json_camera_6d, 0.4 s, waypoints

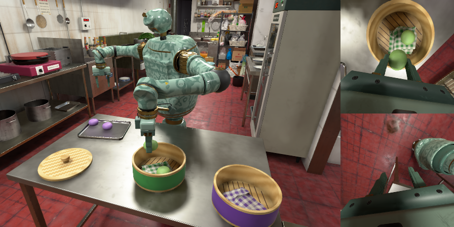R -457 -193 1386, -1 91 42, 95 -12 30, 60. L -77 116 745, -1 90 43, 5 43 -90, 44. Base. Camera 554, 1 -91 -42
{"right": {"position": [-0.457, -0.193, 1.386], "rotation": [-0.321, -0.398, 0.860, 0.947, -0.122, 0.297], "gripper": 0.060}, "left": {"position": [-0.077, 0.116, 0.745], "rotation": [0.999, -0.013, 0.048, 0.049, 0.428, -0.902], "gripper": 0.044}, "base": [0.000, 0.000, 0.000]}

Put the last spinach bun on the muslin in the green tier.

{"right": {"position": [-0.457, -0.193, 1.386], "rotation": [-0.321, -0.398, 0.860, 0.947, -0.123, 0.297], "gripper": 0.060}, "left": {"position": [-0.075, 0.141, 0.754], "rotation": [0.999, -0.016, 0.048, 0.050, 0.424, -0.904], "gripper": 0.043}, "base": [0.000, 0.000, 0.000]}
